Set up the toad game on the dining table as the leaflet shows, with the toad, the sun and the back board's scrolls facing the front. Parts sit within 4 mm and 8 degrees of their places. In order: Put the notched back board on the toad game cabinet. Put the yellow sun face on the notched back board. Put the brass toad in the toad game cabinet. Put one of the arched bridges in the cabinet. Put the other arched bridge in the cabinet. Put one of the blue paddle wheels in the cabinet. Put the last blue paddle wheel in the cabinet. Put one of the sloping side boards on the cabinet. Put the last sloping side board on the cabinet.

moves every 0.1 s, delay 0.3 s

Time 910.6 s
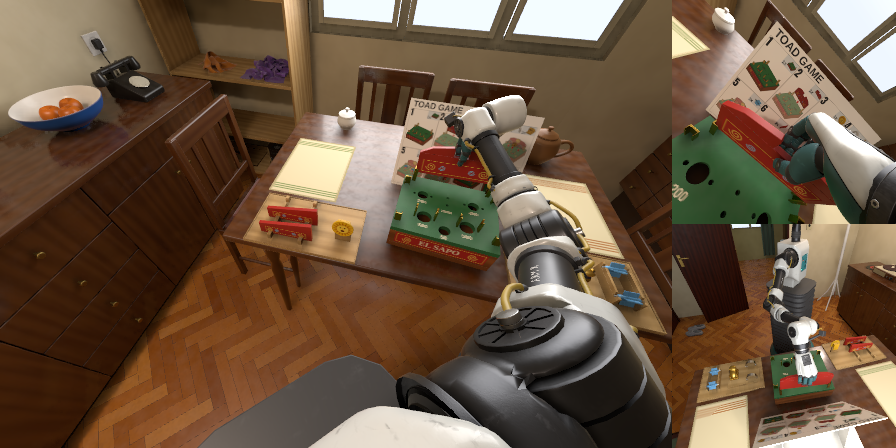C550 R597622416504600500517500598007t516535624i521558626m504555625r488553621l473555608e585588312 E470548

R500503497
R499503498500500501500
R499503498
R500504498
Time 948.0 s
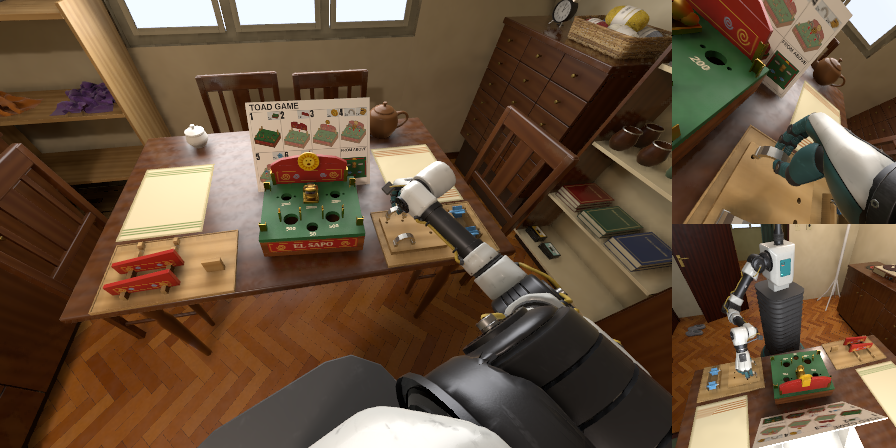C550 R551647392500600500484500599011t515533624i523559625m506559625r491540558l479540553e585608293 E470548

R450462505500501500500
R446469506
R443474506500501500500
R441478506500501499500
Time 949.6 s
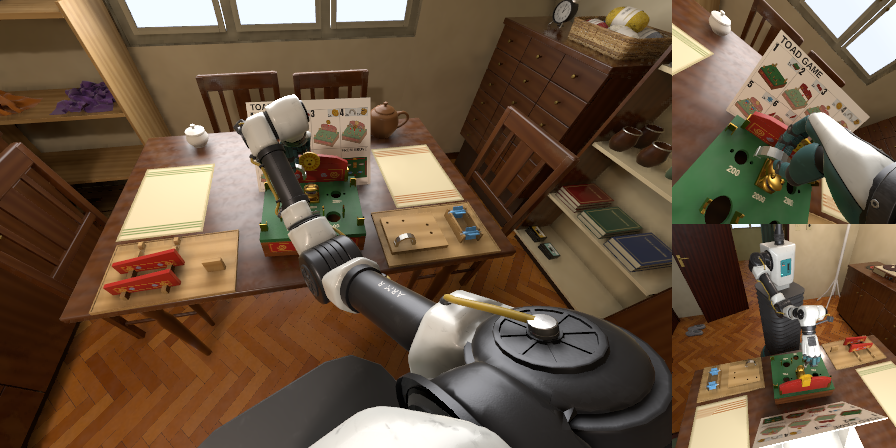C550 R471619402502600500490500599011t515533624i523559625m506559625r490542556l478542551e501602310 E470548

R499517498
R500507499
hold
R500499499
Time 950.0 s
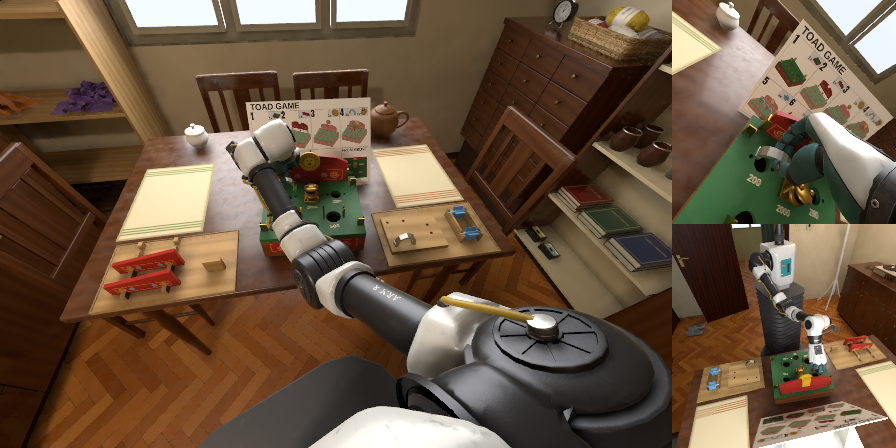C550 R465631403502600500490500599011t515533624i523559625m506559625r490542556l478542551e498603307 E470548

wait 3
R500499498501500501500
R500501498501501502500
R501502498501501502500
R500501499
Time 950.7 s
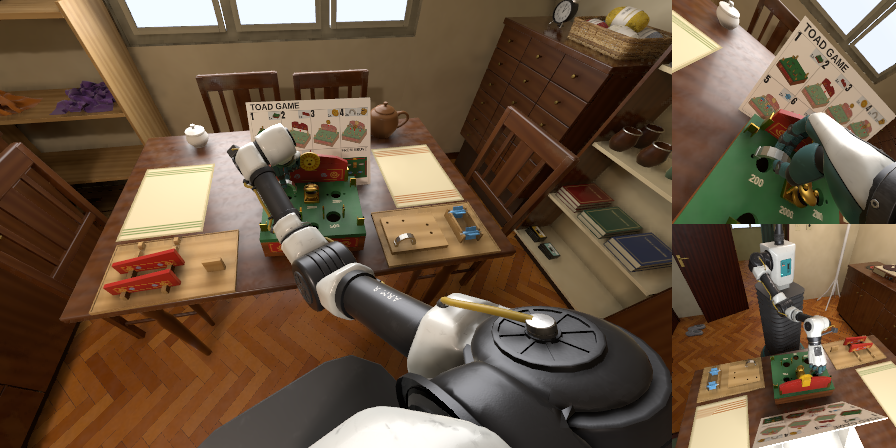C550 R465633403502600501490499599011t515533624i523559625m506559625r490542556l478542551e498603307 E470548

R500502498
R499503498
R500504498
R500504499
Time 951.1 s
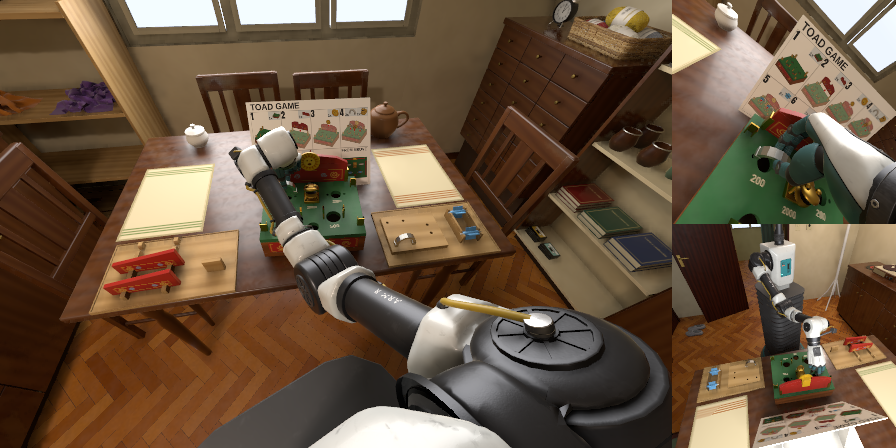C550 R465634403499600502491498600011t515533624i523559625m506559625r490542556l478542551e499605306 E470548

R500505499
R500505499
R500503499
hold
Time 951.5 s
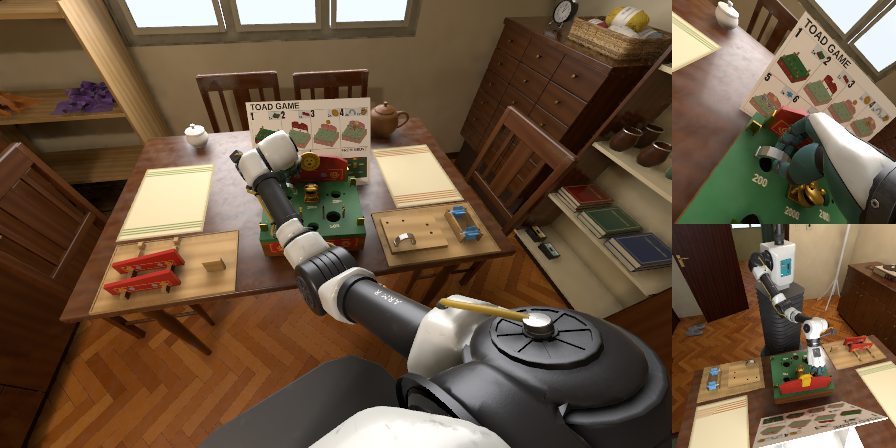C550 R465637403499600502491498600011t515533624i523559625m506559625r490542556l478542551e499605306 E470548

R499499498
hold
hold
Rt501508498i500496499m500496499
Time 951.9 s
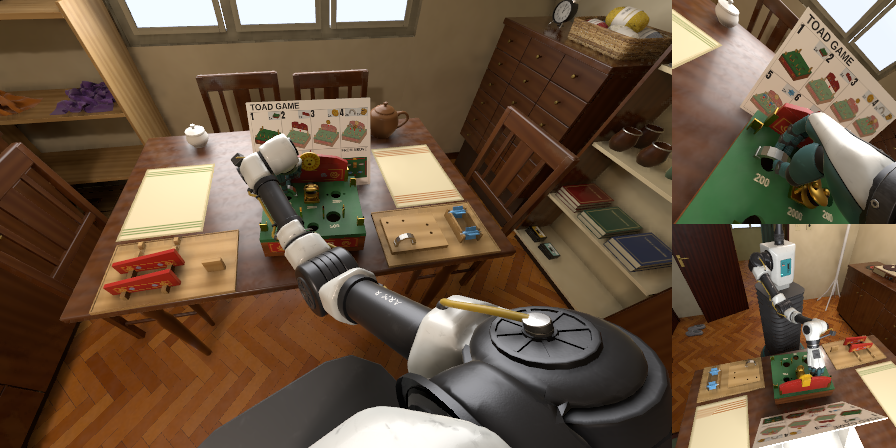C550 R465639403499600502491498600011t515533624i523559625m506559625r490542556l478542551e499606306 E470548

R500498499t501500500i500499500m500499500
R500497499t500498500i500502500m500502500
Rt500496500i500504500m500504500
Rt500493500i500508500m500508500r500499502l500499501
Ri500507500r500497503l501497503
Rt500497500r500499506l501498505
Rr500499504
Rr500500503l500500502
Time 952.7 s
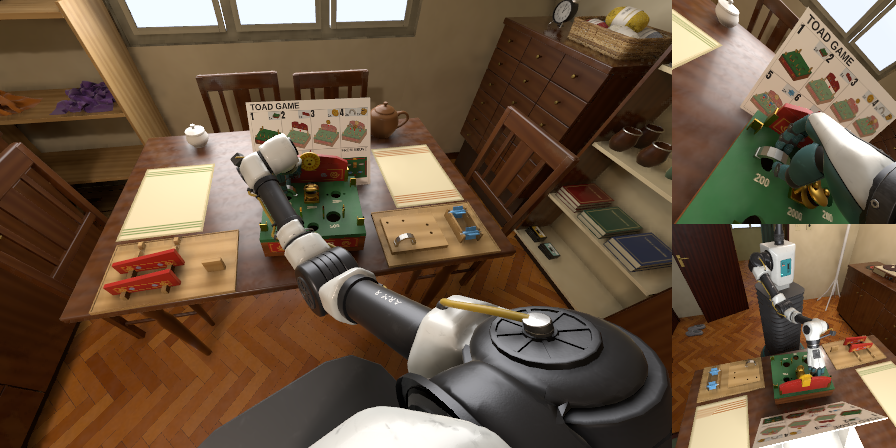C550 R465638403499600502491498600021t515528624i523564625m506564625r490542556l478541551e499605306 E470548

R499493498m501500500r500500502l500500502
R499485498r500500502
R499474499r500500502l500500502
R500466499r500500502l500500502
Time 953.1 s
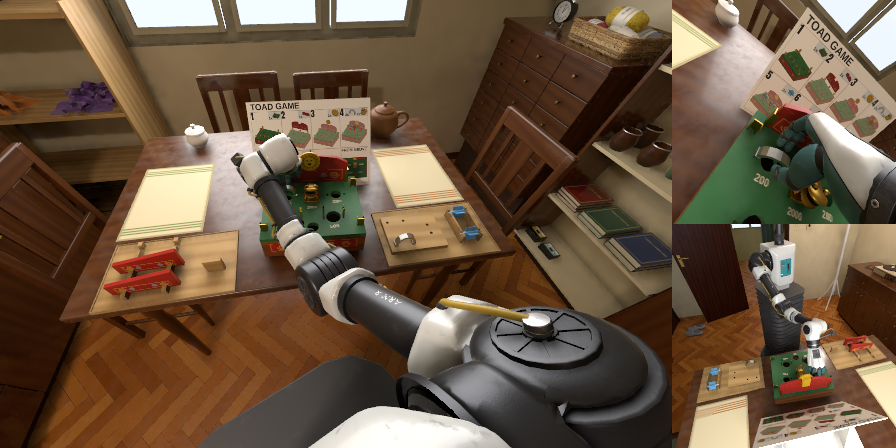C550 R465638403499600502491498600028t515525624i523568625m506568625r490540562l479539556e499606306 E470548

R500461499r500500502
R500460498
R500465498
R500472499
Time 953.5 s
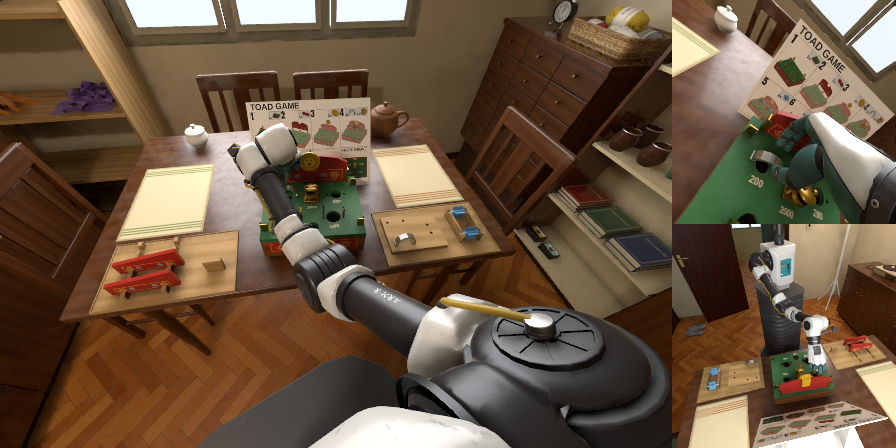C550 R465630403499600502491498600028t515525624i523568625m507568625r490540564l478539558e498604307 E470548

R500482499
hold
hold
hold
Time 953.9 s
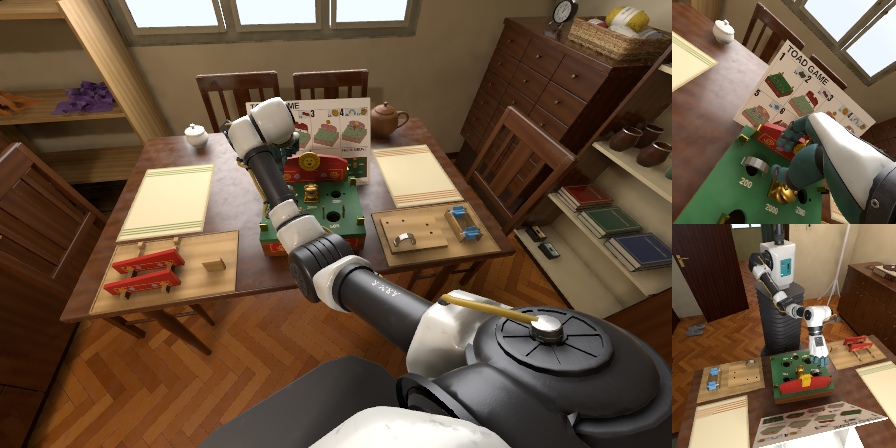C550 R465617403499600502491498600028t515525624i523568625m507568625r490540566l478539559e497599309 E470548

hold
hold
R500498498
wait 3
B498499495
B491498481
B482497463
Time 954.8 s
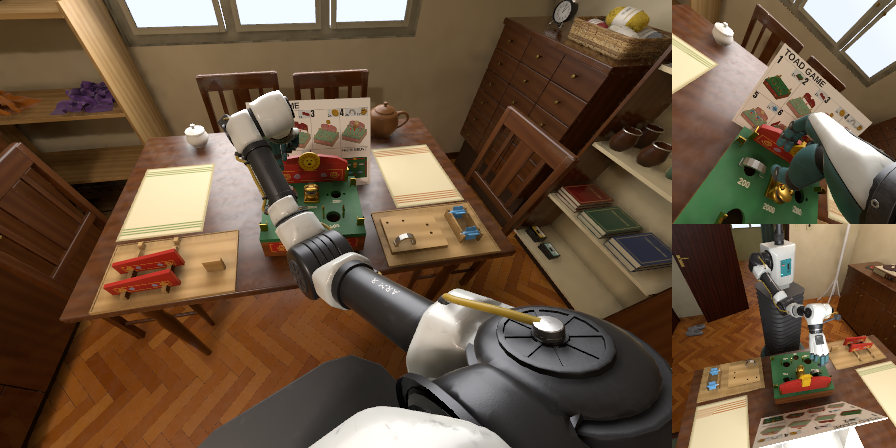C550 R465615403499600502491498600028t515525624i523568625m507568625r490540566l478539559e496599310 E470548

B475495449
B472495443
B474495447
B481496461
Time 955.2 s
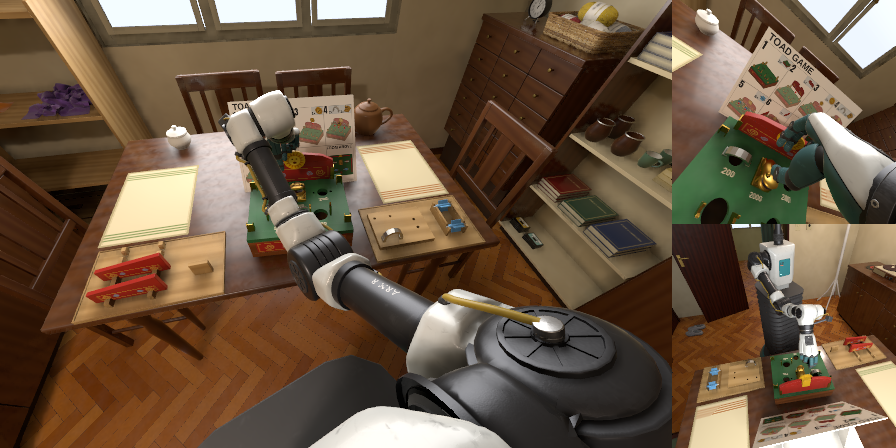C550 R466615402500600502491498600028t515525624i523568625m507568625r490540566l478539559e495599309 E470548

B491498480
hold
hold
hold
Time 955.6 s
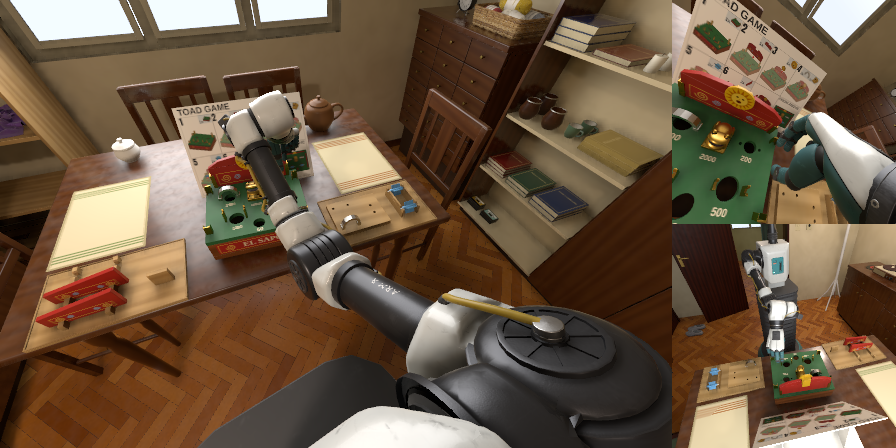C550 R464615403499600502491498600028t515525624i523568625m507568625r490540566l478539559e494599312 E470548

hold
hold
hold
hold
